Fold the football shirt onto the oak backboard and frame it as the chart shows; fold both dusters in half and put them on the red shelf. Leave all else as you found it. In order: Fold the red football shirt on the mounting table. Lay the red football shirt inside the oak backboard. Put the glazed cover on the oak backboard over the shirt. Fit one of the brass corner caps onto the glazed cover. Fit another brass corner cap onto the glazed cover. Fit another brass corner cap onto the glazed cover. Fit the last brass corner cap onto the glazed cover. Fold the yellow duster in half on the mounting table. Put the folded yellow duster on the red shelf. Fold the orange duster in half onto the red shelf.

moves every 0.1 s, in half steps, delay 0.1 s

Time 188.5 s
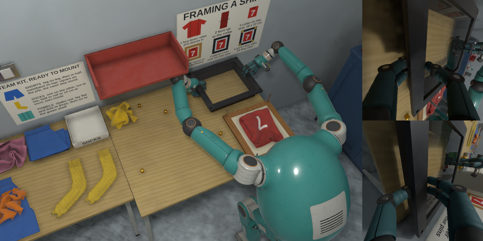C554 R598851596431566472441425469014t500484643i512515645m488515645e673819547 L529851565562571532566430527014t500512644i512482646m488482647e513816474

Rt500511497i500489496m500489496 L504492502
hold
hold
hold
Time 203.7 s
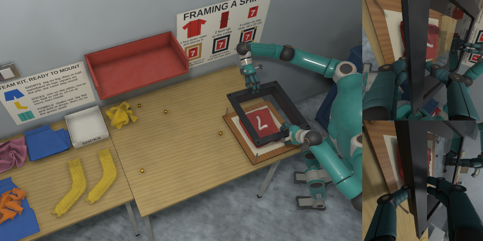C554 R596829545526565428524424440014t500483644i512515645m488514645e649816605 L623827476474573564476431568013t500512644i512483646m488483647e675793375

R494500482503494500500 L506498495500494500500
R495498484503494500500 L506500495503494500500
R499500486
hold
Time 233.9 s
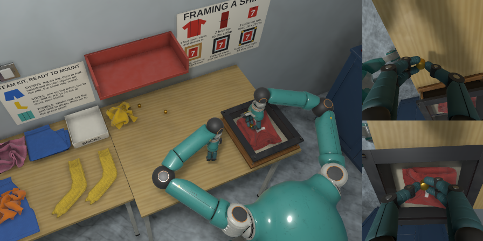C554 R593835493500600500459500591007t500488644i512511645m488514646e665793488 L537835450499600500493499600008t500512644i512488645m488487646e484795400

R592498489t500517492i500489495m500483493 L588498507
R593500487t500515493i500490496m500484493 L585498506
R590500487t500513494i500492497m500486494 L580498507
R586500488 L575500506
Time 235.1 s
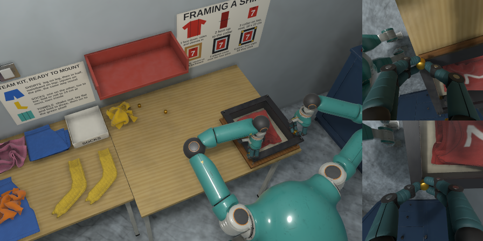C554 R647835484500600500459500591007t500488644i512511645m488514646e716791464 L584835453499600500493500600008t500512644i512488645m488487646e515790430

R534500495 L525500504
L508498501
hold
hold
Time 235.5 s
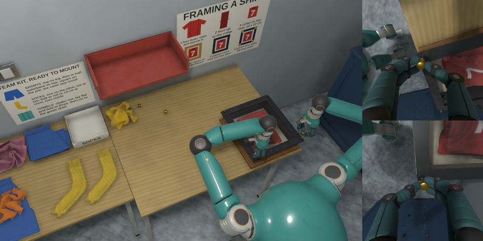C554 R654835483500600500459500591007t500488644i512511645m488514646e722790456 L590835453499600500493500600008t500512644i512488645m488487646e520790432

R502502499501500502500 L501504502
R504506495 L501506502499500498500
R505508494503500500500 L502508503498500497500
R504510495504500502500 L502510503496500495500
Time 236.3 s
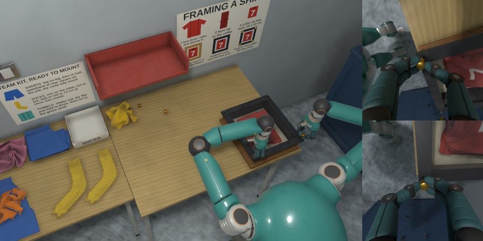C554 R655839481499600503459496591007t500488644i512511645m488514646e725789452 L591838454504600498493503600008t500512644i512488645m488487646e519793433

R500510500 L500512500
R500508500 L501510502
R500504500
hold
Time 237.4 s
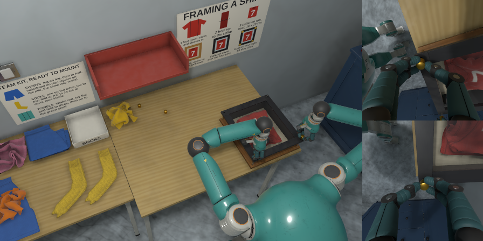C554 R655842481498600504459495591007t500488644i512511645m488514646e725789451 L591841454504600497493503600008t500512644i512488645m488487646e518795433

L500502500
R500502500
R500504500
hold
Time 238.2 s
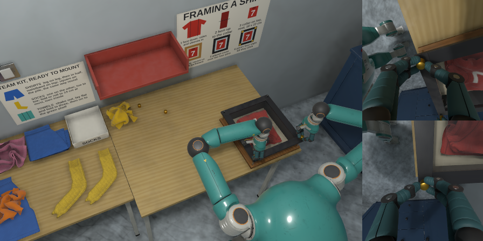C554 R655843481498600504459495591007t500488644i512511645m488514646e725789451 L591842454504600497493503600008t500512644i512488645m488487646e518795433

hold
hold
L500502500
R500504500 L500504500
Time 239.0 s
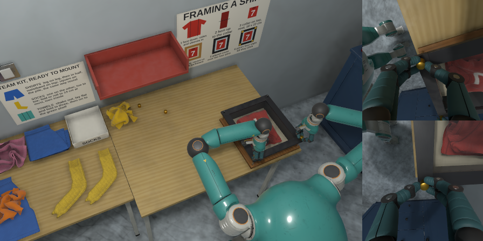C554 R655844481498600504459495591007t500488644i512511645m488514646e725790452 L591843454504600497493503600008t500512644i512488645m488487646e518796433

Rt500517492i500487495m500482492 L500508500
Rt500519491i500486494m500480491 L500508500
Rt500520490i500485493m500479490 L500510500t500484492i500511496m500515493
Lt500482491i500513495m500517492
Lt500480489i500514494m500519491
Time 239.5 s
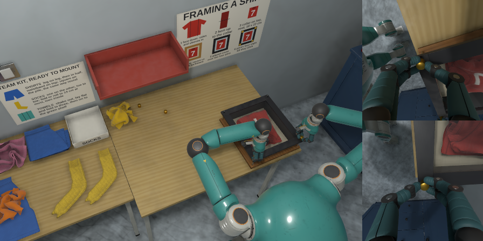C554 R655845481498600505459495591006t500489644i512510645m488514646e725790451 L591844454505600497493503600007t500511644i512488645m488487645e518797433

Lm500518492
R500510500
hold
L500510500
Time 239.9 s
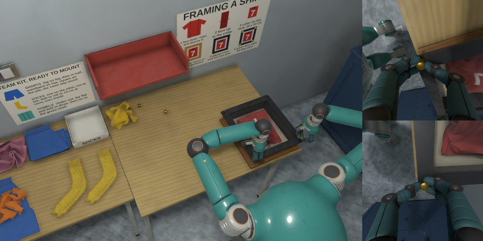C554 R655845481498600505459495591006t500489644i512510645m488514646e725790451 L591844454505600497493503600007t500511643i512488645m488487645e518797433

hold
R500508500
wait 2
R502512499 L500512500
R500516500 L500516500
R500518500 L500520500
R500518500t500521489m500481493 L500520500
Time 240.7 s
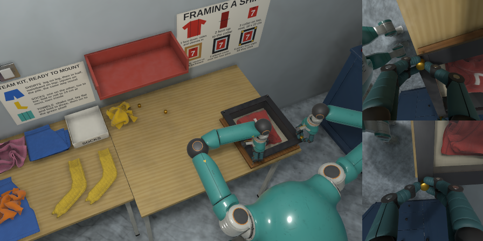C554 R655845481498600505459494591005t500489644i512510645m488514646e725790451 L591844454505600498493503600006t500511643i512488645m488487645e518797433

R500520500 L500522500i500515494m500517493
hold
hold
R501522502 L501522502
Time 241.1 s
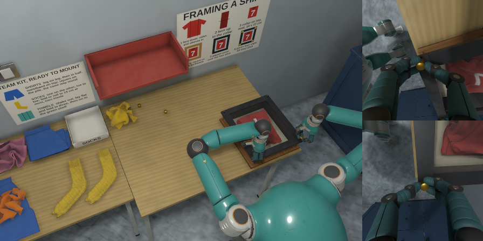C554 R655845481498600506459494591005t500489643i512510644m488514646e725790451 L590845454505600498493503600006t500511643i512488644m488487645e518797433

hold
hold
R501520502497500500500
L500524500
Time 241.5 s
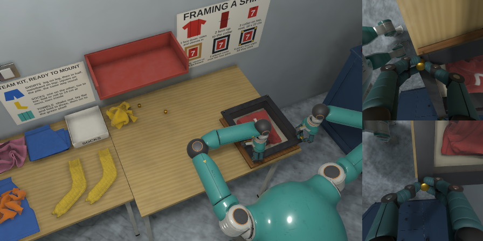C554 R655845481498600506459494591005t500489644i512510644m488514646e725790451 L590845454505600498493503600006t500511643i512488644m488487645e518797433

R500522500
hold
hold
R501518502 L501520502
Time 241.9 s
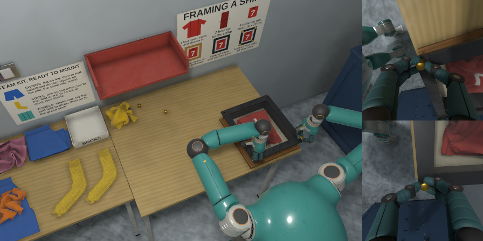C554 R655845481498600506459494591005t500489643i512510644m488514646e725790451 L590845454505600498493503600006t500511643i512488644m488487645e518797433

R501514502 L501518502
R501512502 L501516502
R501510502 L500512500
R501508502 L500510500
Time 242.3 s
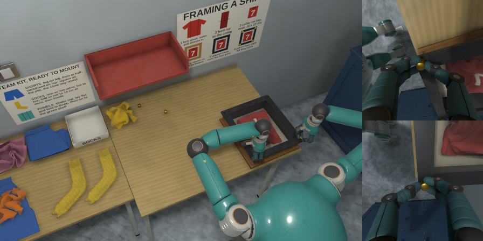C554 R655845481498600505459494591005t500490643i512510644m488515647e725790451 L591845454505600497493503600006t500511643i512488644m488487645e518797433

R501506502 L500508500
hold
Rt500519490i500485494m500479491
hold
hold
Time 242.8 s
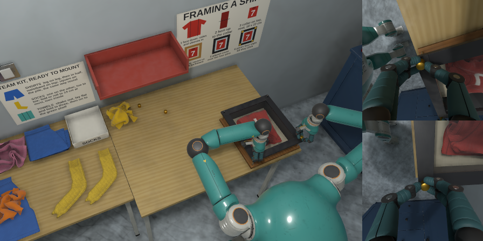C554 R655845481498600505459495591005t500490643i512510645m488515647e725790451 L590845454505600497493503600006t500511643i512488645m488487645e518797433

hold
R500504500 L500506500
R500502500 L500504500
R500502500 L500502500
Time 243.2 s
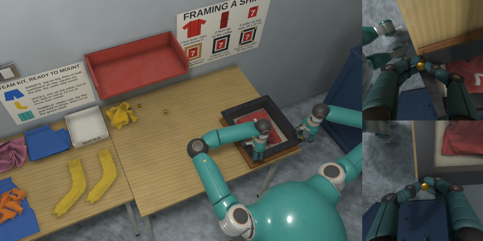C554 R655845481498600505459495591005t500490643i512510645m488515647e725790451 L590845454505600497493503600006t500511643i512488645m488487645e518797433

R501500502 L500500500
R501498502 L500498500
R500496500 L500496500t500483492i500513495m500515494
Rt500514493i500488495m500483492 Lt500487494i500509496m500511496
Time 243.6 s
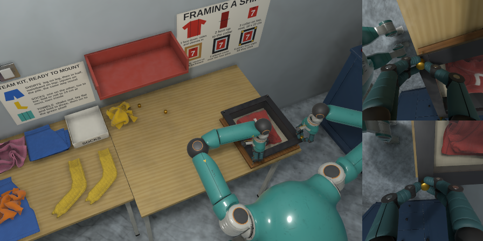C554 R655845481498600504459495591005t500490643i512510645m488515647e725790451 L590844454504600497493503600006t500511643i512488645m488487645e518797433

Rt500512494i500490496m500485493 Lt500486494i500510496m500512496
Lt500483492i500513495m500514495
Rt500513494 Lt500480490i500514494m500516494
Lt500479489i500515493m500517493
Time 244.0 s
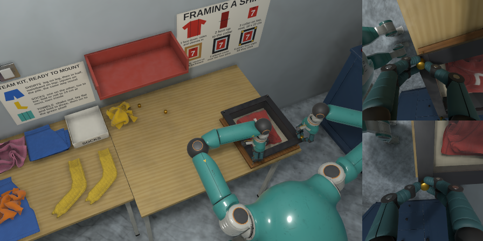C554 R655844481498600505459495591006t500489644i512510645m488515647e725789451 L591844454504600497493503600007t500512644i512488645m488487646e518797433

hold
Lt500480489
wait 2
R500496500
R500494500
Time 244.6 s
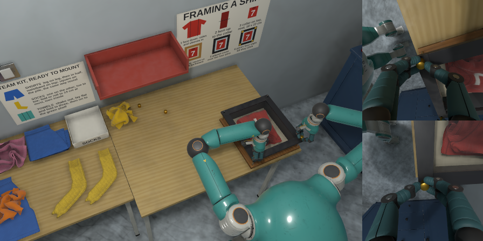C554 R655844481498600505459495591006t500489644i512510645m488515647e725789451 L591844454504600497493503600007t500511644i512488645m488487646e518797433

R500492500
R500492500
R500492500
R500494500
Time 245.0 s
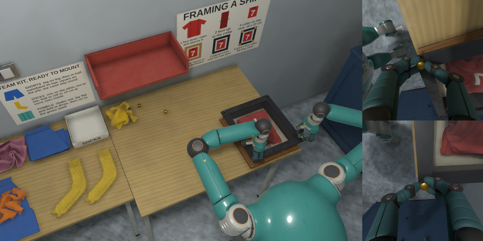C554 R655843481498600504459495591006t500489644i512510645m488515647e725789451 L591844454504600497493503600007t500511644i512488645m488487646e518797433

R500500500
R500506500
R500510500
R500510500
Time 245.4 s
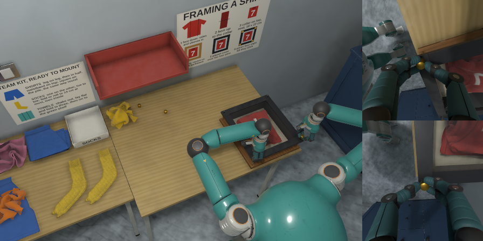C554 R655842481498600504459495591006t500489644i512510645m488515647e725789451 L591844454504600497493503600007t500511644i512488645m488487646e518797433

R500510500
R500508500
hold
hold
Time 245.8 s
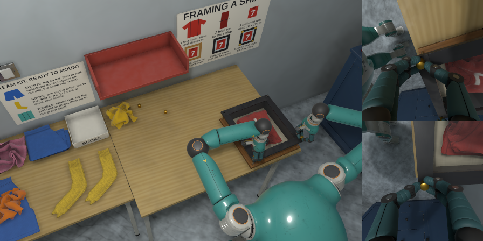C554 R655844481498600504459495591006t500489644i512510645m488515647e725790451 L591844454504600497493503600007t500511644i512488645m488487646e518797433

hold
R500504500
R500510500
R500514500t500515493i500489495m500485494
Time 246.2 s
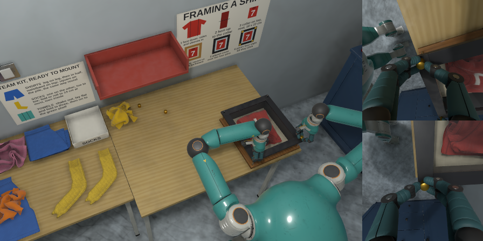C554 R655845481498600505459495591006t500489644i512510645m488515647e725790451 L591844454504600497493503600007t500511644i512488645m488487646e518797433

R502518499t500517492i500487495m500483493
R502522499t500519490i500486494m500481492
R500524500t500521489i500486494m500480491
R501524502
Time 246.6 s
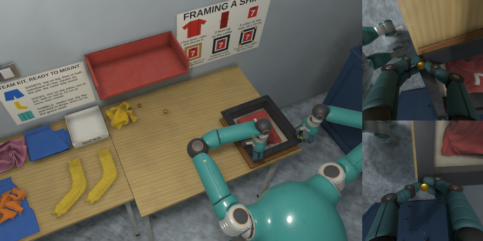C554 R655846481498600505459494591005t500489643i512509644m488515646e726789451 L591844454505600497493503600007t500511644i512488645m488487646e518797433

R501524502
R503524500
R503526500
R503526500
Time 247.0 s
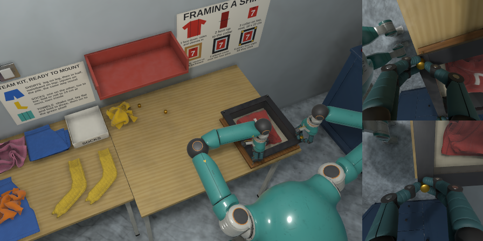C554 R655846481498600506459494591005t500489643i512508644m488515645e725789451 L590844454505600497493503600006t500511644i512488645m488487646e518797433

R503526500
R503528500
hold
hold
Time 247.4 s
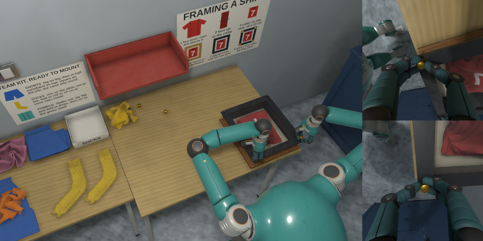C554 R655846481498600506459493591005t500489643i512508644m488515644e726789451 L590844454505600497493503600006t500511644i512489645m488487646e518797433

R503528500
hold
hold
hold
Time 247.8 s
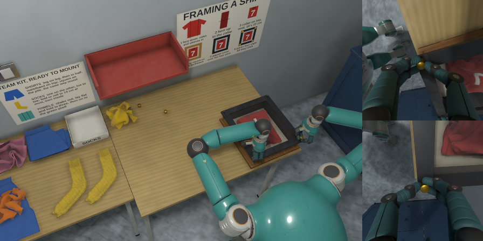C554 R655846481498600506459493591004t500489643i512507643m488515644e726789451 L591844454505600497493503600006t500511644i512489645m488487646e518797433

hold
R503526500
R503522500
R503518500
R503514500
R503510500
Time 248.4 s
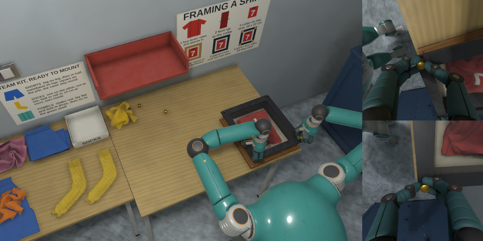C554 R655846481498600506459494591005t500489643i512507644m488515645e725790451 L591844454505600497493503600006t500511644i512488645m488487646e518797433

R503508500
R503504500
R503500500
R503498500
R503496500
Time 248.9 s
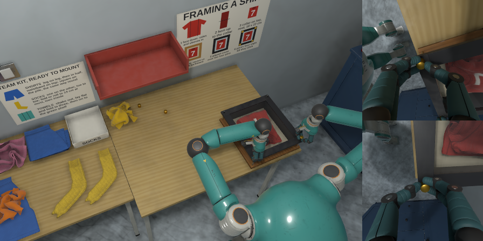C554 R655846481498600505459495591005t500490643i512508644m488515646e725790451 L591844454505600497493503600006t500511644i512488645m488487646e518797433

L500498500
R501496502
hold
hold
hold
R500500500
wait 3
Rt500512494i500493497m500486495 Lt500487493i500509496m500510496
R503498500t500502499i500499499m500497499 Lt500498499i500502499m500502499
Rt500499500i500501500m500501500 L500500500t500501500i500499500m500499500
R503498500t500499500i500501500m500501500 Lt500501500i500499500m500499500
hold
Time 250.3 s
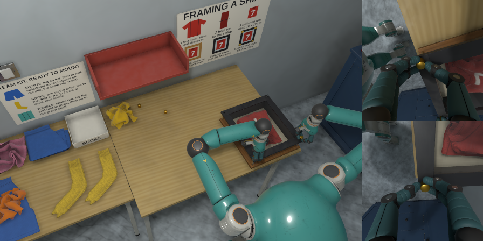C554 R655846481498600505459495591007t500488644i512509645m488516646e725790451 L591844454505600497493503600009t500512644i512487645m488486646e518797433

Rt500499500i500501500m500501500 Lt500501500i500499500m500498500
Rt500498500i500502500m500502500 Lt500502500i500498500m500498500
Ri500502499 Lm500498500
Ri500502499m500501499
Ri500502499
Rt500496500i500507500m500502500 Lt500504500i500497500m500497500
Rt500494501i500510502m500503501 Lt500505500i500496500
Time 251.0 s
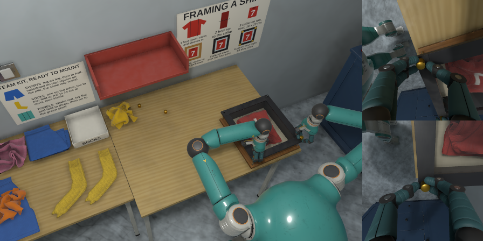C554 R655846481498600504459495591013t500485644i512512644m488520646e725790451 L591844454504600497493503600015t500516644i512484646m488483646e518797433

Ri500511503m500501501 Lt500505501i500496501
Rt500496501i500507502m500499500
R500498500t500496501m500501500 L500498500t500504501i500496501m500497501
R500492500i500501500m500501500 L500492500
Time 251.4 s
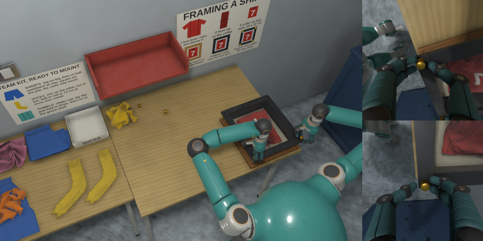C554 R655845481498600504459495591025t500479645i512523646m488521647e725789451 L591844454504600497493503600024t500521645i512480646m488480646e518797433

R500478500t500495500i500502500m500503500 L500480500t500504500i500496500m500496500
R500456500 L497462500t500503500i500497500m500497500
R499446498500496500500m500502500 L494456499500498500500t500503500i500497500m500497500
R499462498500490500500 L492472496500492500500
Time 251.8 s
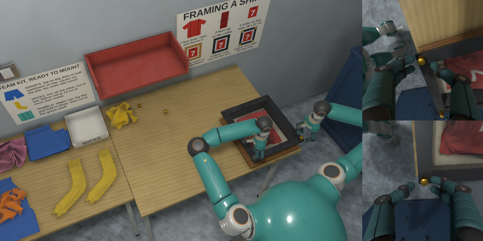C554 R655839481498600505458495591032t500475645i512524646m488524647e725789451 L590838454505600497493503600032t500525645i512476647m488476647e518794433

R500482500500484500500m500501500 L489488496502484499500
R501490502500478500500 L485494496502480499500
R501492502502474499500 L479496496503478500500m500499500
R501494502502474499500 L471496494503476500500
